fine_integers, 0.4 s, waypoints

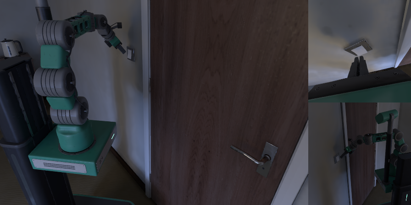R 135 552 1223, 27 64 -72, 66 -66 -35, 4. Camera 491 -664 1550, -11 87 -48, 99 13 0
13521,55194,122265,-23485,-7986,-6706,388

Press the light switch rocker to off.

11534,52163,124668,-23503,-8000,-6651,6188
